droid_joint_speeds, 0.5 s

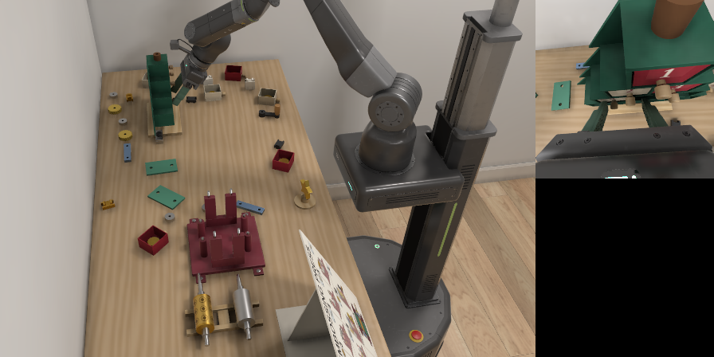R joints 34 51 73 38 31 -63, 616 -356 116, 57 0 -82, -1 -100 0, 60. Torso joints 487. Base. Camera 627 1134 1097, -15 -73 -67, -98 19 2

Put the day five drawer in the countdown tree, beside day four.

[0.09, -0.10, 0.18, 0.16, 0.03, -0.30, 0.40, 0.000, 0.000, 0.000, 0.000]
